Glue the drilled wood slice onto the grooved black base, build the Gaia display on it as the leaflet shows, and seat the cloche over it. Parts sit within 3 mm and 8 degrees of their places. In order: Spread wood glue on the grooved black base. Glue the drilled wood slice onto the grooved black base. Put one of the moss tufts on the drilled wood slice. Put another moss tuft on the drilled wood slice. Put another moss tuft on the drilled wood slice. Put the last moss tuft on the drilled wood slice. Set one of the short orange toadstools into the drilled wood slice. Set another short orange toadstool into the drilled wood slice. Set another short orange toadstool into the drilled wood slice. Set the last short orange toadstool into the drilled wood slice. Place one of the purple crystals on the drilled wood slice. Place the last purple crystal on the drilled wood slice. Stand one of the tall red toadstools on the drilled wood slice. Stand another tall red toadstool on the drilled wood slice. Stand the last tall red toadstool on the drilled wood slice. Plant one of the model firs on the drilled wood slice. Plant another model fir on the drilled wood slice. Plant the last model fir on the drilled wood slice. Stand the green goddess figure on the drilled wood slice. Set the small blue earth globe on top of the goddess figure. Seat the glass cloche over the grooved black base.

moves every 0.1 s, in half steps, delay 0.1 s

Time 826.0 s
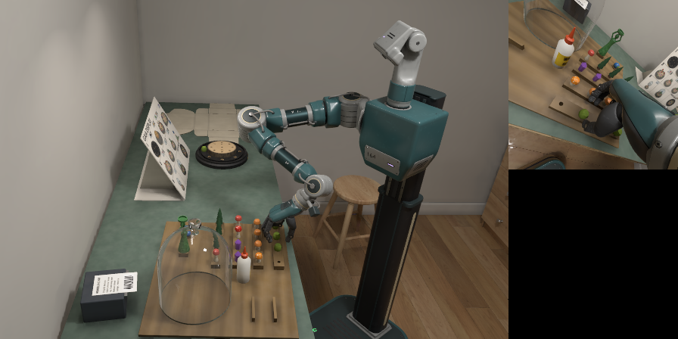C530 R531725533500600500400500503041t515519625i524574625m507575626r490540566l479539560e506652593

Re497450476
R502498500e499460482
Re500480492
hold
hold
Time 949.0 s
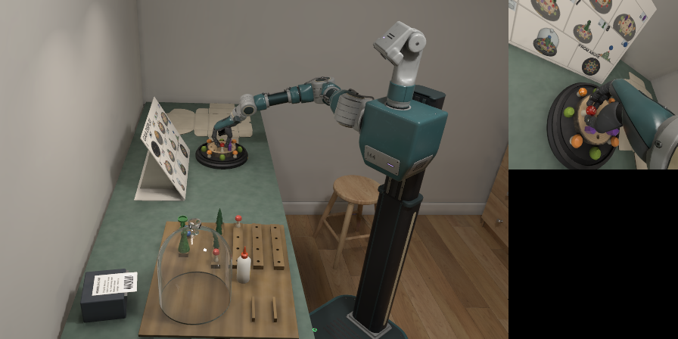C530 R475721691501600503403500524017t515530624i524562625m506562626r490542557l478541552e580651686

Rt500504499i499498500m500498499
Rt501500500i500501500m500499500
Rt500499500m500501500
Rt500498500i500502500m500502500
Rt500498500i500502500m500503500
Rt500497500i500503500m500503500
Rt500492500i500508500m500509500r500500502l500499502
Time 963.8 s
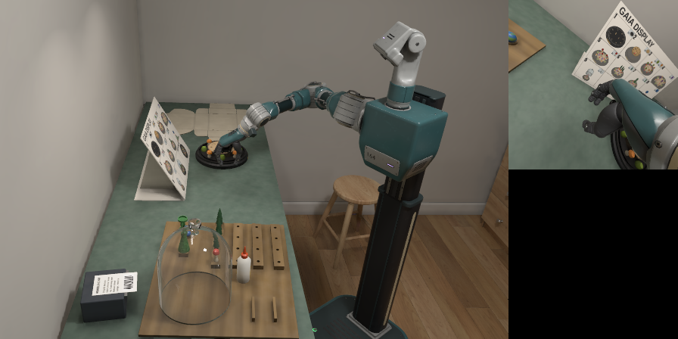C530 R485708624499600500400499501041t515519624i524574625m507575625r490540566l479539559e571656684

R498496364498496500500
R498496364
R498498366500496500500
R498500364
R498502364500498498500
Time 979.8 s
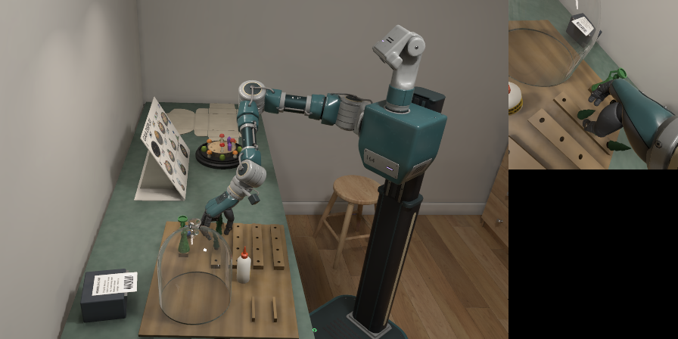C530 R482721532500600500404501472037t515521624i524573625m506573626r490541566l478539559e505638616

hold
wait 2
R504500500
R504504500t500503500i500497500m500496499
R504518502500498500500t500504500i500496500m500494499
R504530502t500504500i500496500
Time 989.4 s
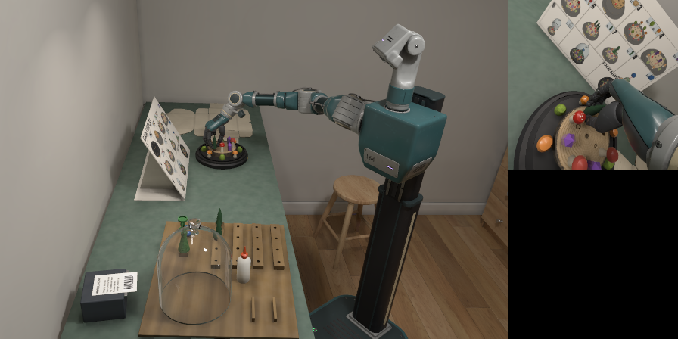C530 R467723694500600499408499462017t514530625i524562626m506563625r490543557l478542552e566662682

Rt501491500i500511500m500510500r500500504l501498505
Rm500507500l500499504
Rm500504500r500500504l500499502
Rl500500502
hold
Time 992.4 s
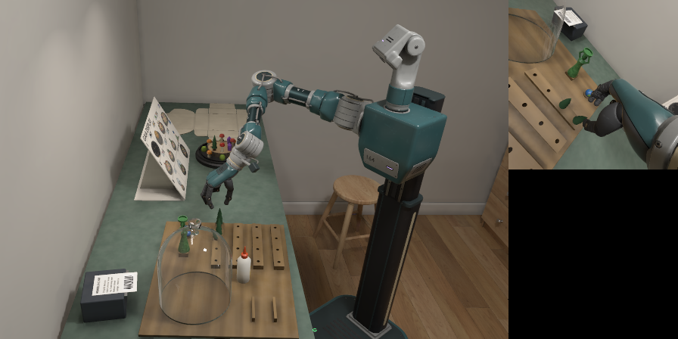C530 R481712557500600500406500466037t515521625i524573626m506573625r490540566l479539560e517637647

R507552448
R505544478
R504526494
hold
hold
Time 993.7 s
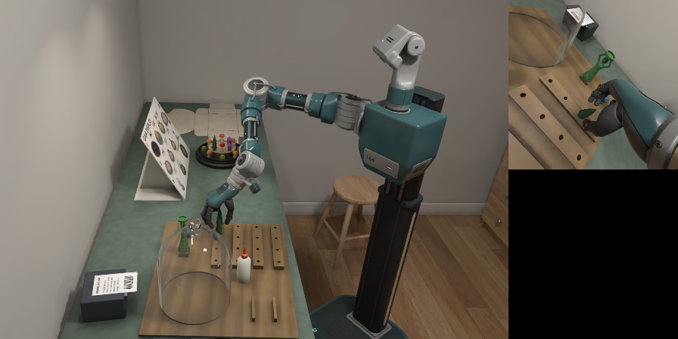C530 R481722547500600500406500466037t515521625i524573626m506573625r490540566l479539560e510640632

hold
R504514500t500505500i500494500m500496500
R504530500500502500500t500506500m500495500e496506492
R504536500e493510488
R502528498t500503499i500497499m500499499e497508490
R504518500t500507498i499496499m500497499r500500498l500500498
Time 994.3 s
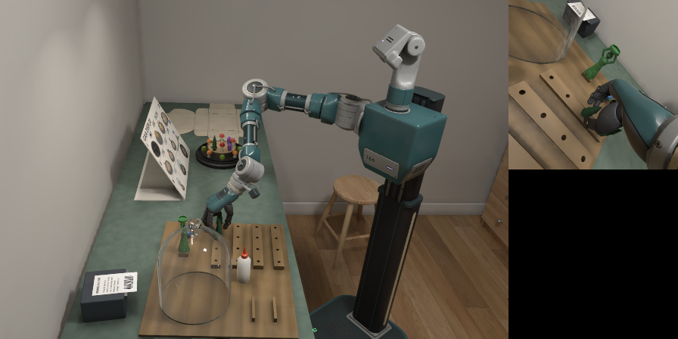C530 R482727547501600500406500467026t515526625i524567626m506568625r490540566l479539560e509641631

R502508500t499500500i500500499m500498500r500500501l500501500
R502502500t500498501i500501501r500500501l500500501
Rt500497501i500502501l500500501
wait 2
Rt500503500i500496499m500498500
Rt500505500i500494499m500496500
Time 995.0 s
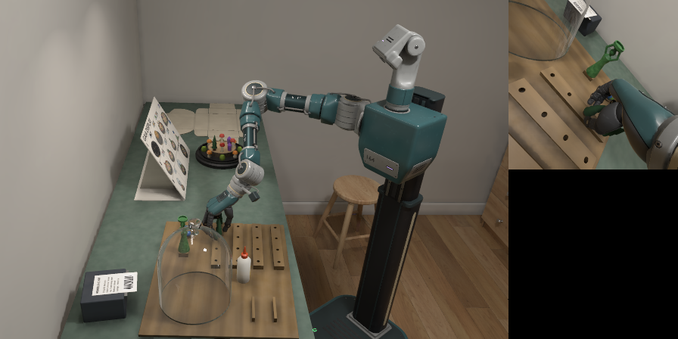C530 R482729547500600500406500467024t515527624i523567626m506566625r490540566l479539560e509642630

Rt500505500i500494500m500496500
Rt500505500m500496500
Rt500504500i500496500m500496500
Rt500499500i500500499m500496500
Rt500503499i500498499m500499499
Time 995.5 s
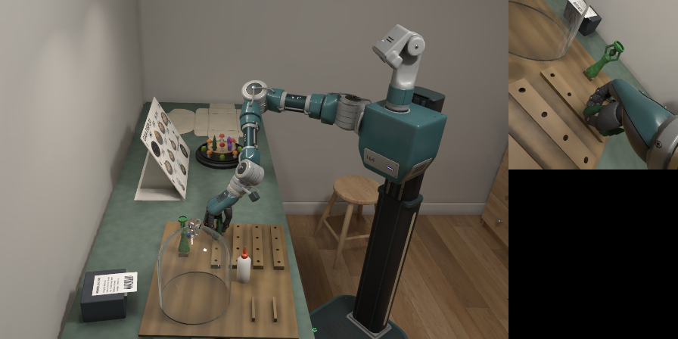C530 R482729547500600500406500467014t515532625i524560626m506561625r490540566l479539560e509642630

Rt501508498i500497499m500499499r500500498l500500498
R502496500r500500497l501500497
R502480500t500506498
R502458500m500497499r500500497l501500497
R504430498i499496499r500500497
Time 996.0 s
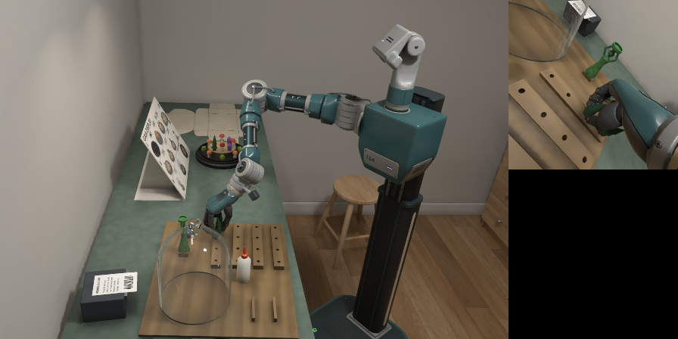C530 R481727547500600500406500467012t515534624i524560625m506562625r490540563l479539557e509642630

R502410502l500500498
R491392516t501505499r500501498l500501498e520462543
R480388537t501506499r499501498e529468558
R466408568t501507499e542482577
R454442596t501508498i499496499m500497499r499501498l500501498
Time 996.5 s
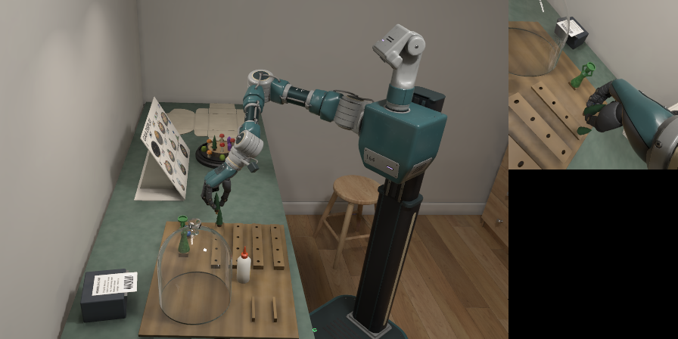C530 R479703552500600500406500467012t515533624i524559625m506561625r490541560l479540554e513635639

R451474615500502500500m500496499r500501498
R453490624
R463498626m500496498r500501498
R471498629
R478498631502502502500
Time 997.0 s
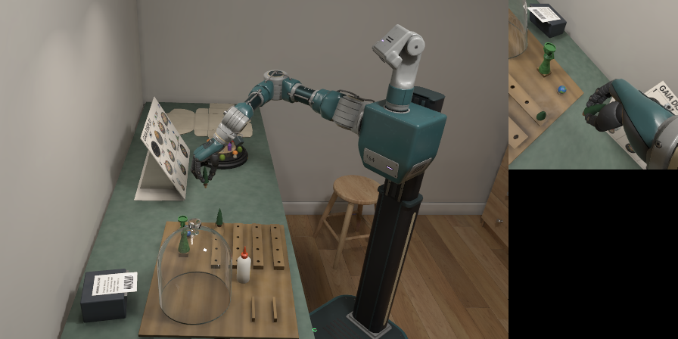C530 R467698582500600499405500468012t515533624i524559625m506561625r490542557l478541552e528640662

R484498633
R488498634500502500500e581542553
R492498634
R492500632500502500500
R494500634
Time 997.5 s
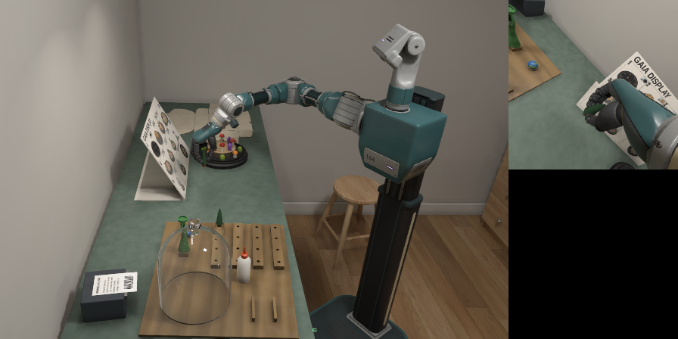C530 R462698616500600499405500469012t515533624i524559625m506561625r490542557l478541552e548650676

R496498634e557526521
R498498634e547528515
R498498632502502500500
R500498632
R502498632
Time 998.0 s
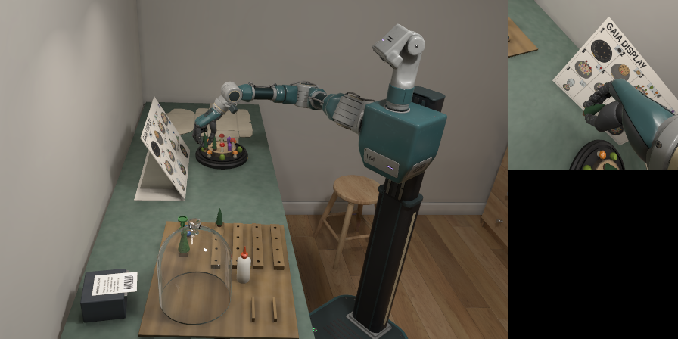C530 R461698650500600500405500470012t515533624i524559625m506561625r490542557l478541552e562656682

R504498634e514516501
R504498634500502500500
R506502633
R509512629
R509530621502502502500
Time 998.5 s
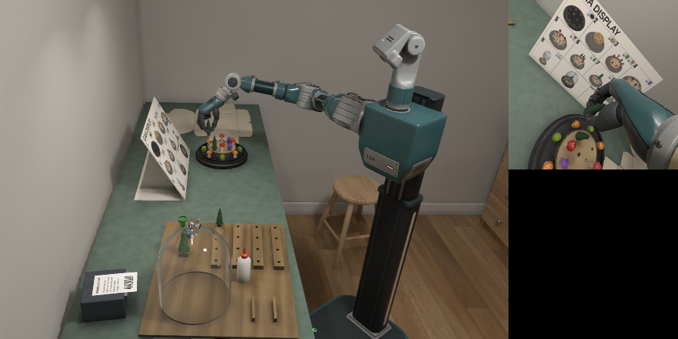C530 R462698685500600499404500471012t515533624i524559625m506561625r490542557l478541552e565658682

R509556593
R506576562
R504574530
R501558510
R502532498
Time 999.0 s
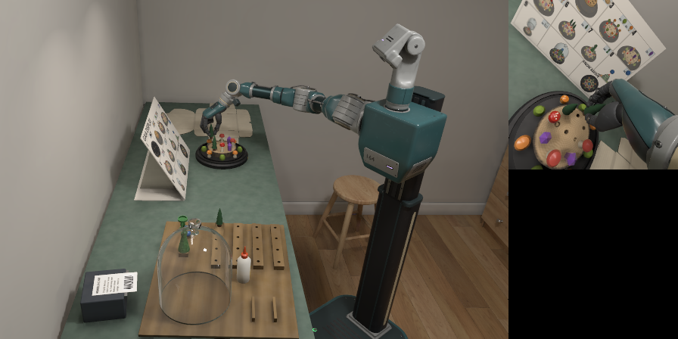C530 R463714703500600500404500472012t515533624i524559625m506561625r490542557l478541552e561661681

hold
hold
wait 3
R502498496
R504498494
R504498494
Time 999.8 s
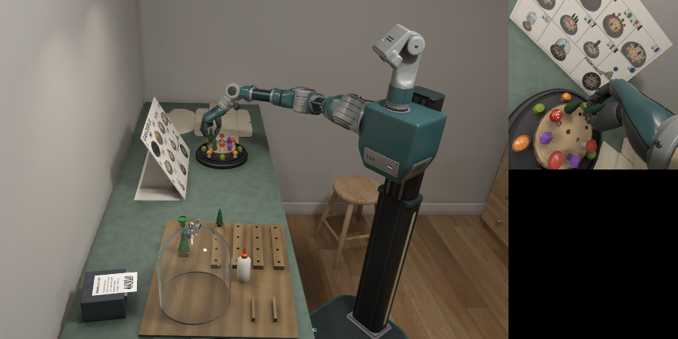C530 R463716703500600500404500472012t515533624i524559625m506561625r490542557l478541552e561662680

hold
Ri499495498
hold
hold
R502500496498500500500
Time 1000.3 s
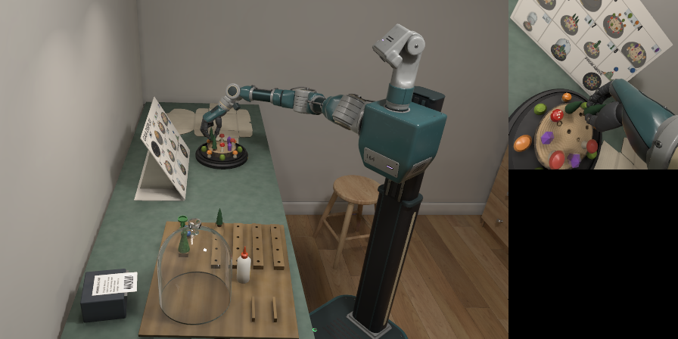C530 R463716703500600500404500472012t515533624i524559625m506561625r490542557l478541552e561662680

R502506494496500502500
R502510494496500504500
R502512496
R502510498
R502510498
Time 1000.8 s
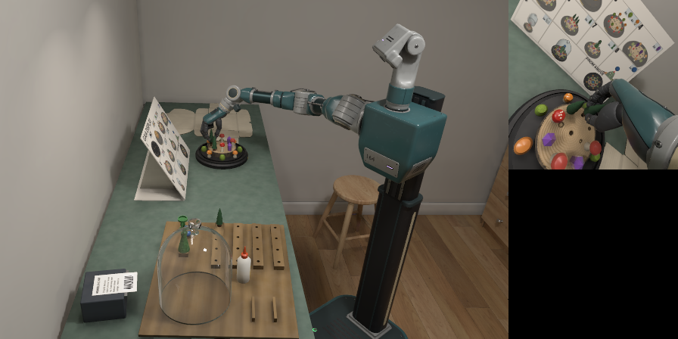C530 R463719702498600498404497472012t515533624i524559625m506561625r490542557l478541552e561663680

R502510496
R502510496
R502510496
R502510496
R502508496
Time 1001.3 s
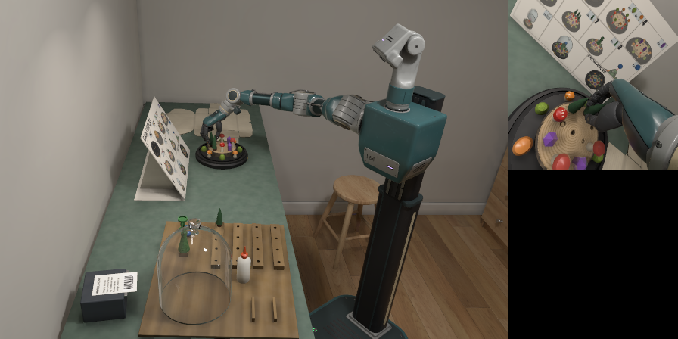C530 R463722702498600498404497472012t515533624i524559625m506561625r490542557l478541552e561665679

R502506498
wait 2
Rt502507498m500497499
Rt501503499i500498499m500499499
Rt499500500i500501500m500501500
Rt500499500
Rt500498500i500502500m500502500
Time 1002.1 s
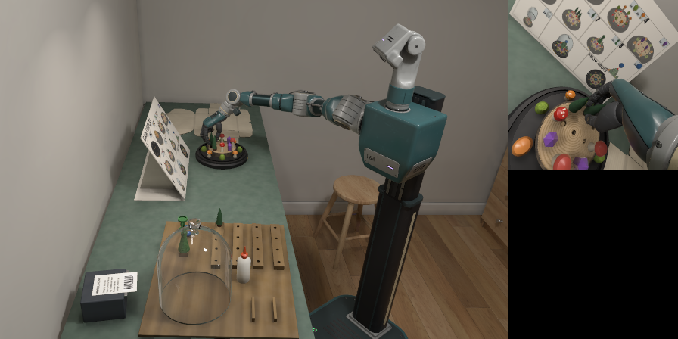C530 R463723702498600498404497472013t515532624i524559625m506561625r490542557l478541552e560665679

Rt500498500i500502500m500503500
Rt500497500i500504500m500504500
Rt500492500i500510501m500509501r500499504l500499502
Rt500491500i500511501m500508501l501497503
Rm500506500l500499505
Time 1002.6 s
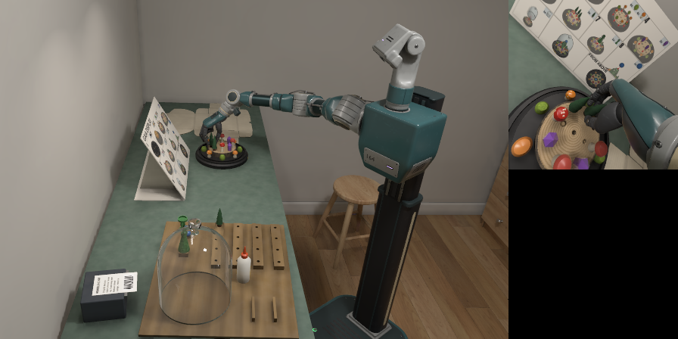C530 R463723702498600498404497472023t515528625i524564625m506567625r490542557l478541552e560665679

Ri500504500r500498504
Rm500501500l500500502
Rr500499503l500500502
R504486496r500500502
R504468494l501500502
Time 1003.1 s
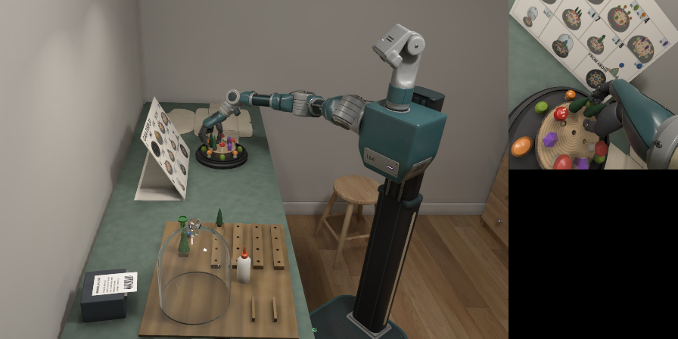C530 R463723702498600498404497472037t515521624i524573626m506573625r490539563l478539557e561665679

R505444486r500500502
R507426474500502500500r500501501e518488509
R517424445500504500500
R525436411500506498500
R533458386500508498500
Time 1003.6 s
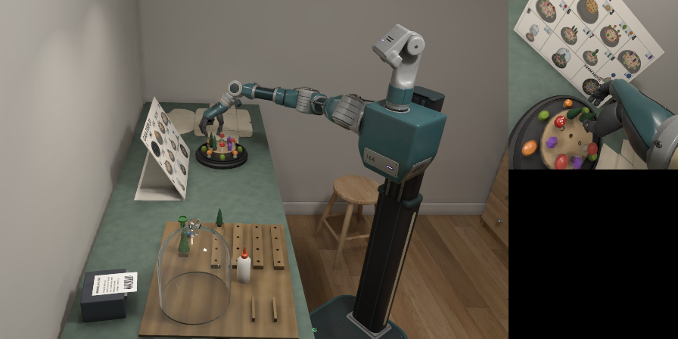C530 R464710697498600498404497473037t515521624i524573626m506573625r490540566l479539559e566662682

R533480372500510498500
R534496368498510498500e536500506
R530500365498508500500e520500503
R528500367498510500500e510496503
R528500365500510498500e492496500
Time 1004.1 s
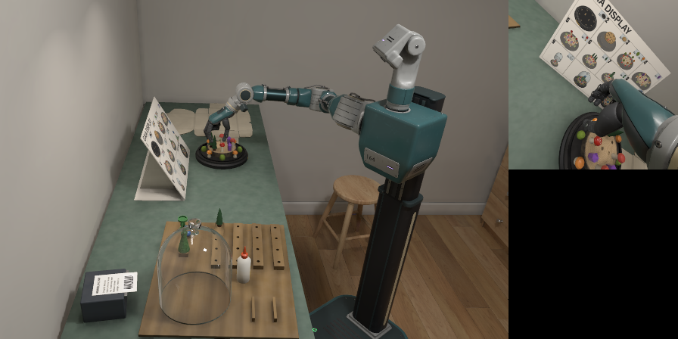C530 R472704667498600499402498481037t515521624i524573626m506573625r490540566l479539559e578661685

R528498365500510498500e476496497
R526498365500510498500e464494496
R526500367500510498500e450490493
R524500367500510500500e437488488
R522500367498510500500e421482481
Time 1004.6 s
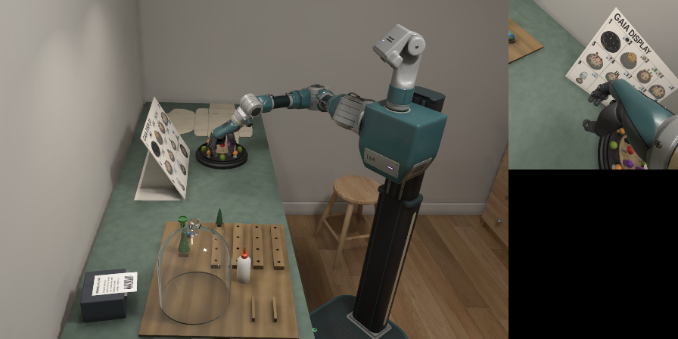C530 R479704634499600500401499490037t515521624i524573626m506573625r490540566l479539559e572659684

R520498365498510500500e403474472
R518498365500510498500
R514498367500510498500
R510500366500510498500
R504500366500510500500
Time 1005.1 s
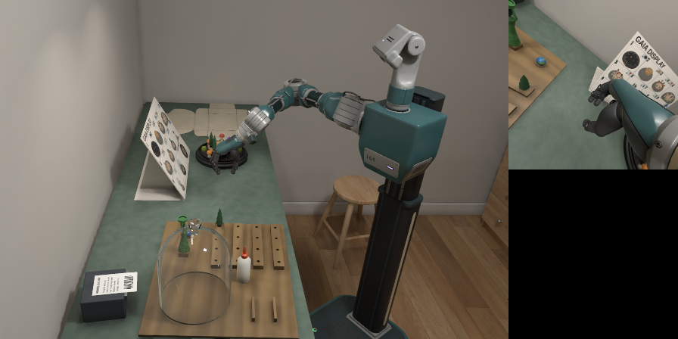C530 R484704600499600500400499498037t515521624i524573626m506573625r490540566l479539559e546650675

R498506368500510500500
R491520371500510498500
R490542389500508498500
R491564417
R495572454500502502500
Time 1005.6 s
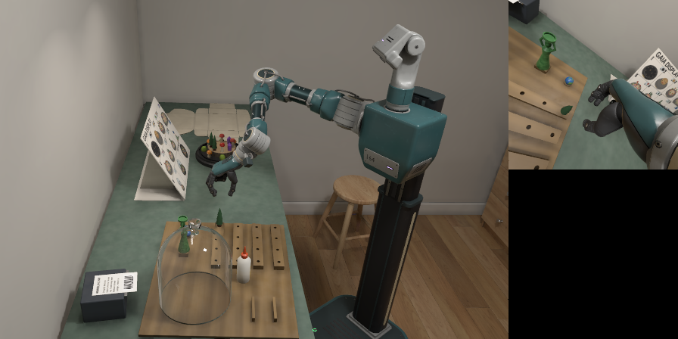C530 R482708568501600500400501507037t515521624i524573626m506573625r490540566l479539559e516635646

R499564482
R502542496
R502518500498500500500
hold
hold
